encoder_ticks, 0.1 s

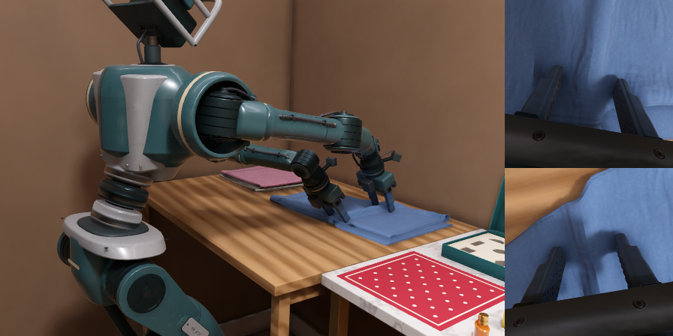R joints 80 18 -100 46 -105 54 44, 697 -199 779, 43 -5 -90, -14 -99 -1, 54. L joints 60 -14 -84 65 22 -77 74, 513 -173 779, 61 -9 -79, -14 -99 0, 54. Torso joints 324. Base. Camera -562 -1023 1227, 64 73 -23, 75 -66 2
2963,2256,907,2571,855,2664,2549,54,2735,1888,1093,2790,2299,1168,2892,54,324,0,0,2048

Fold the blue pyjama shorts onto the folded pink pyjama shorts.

2953,2247,911,2549,865,2658,2533,47,2730,1883,1092,2770,2305,1175,2888,47,323,0,0,2048
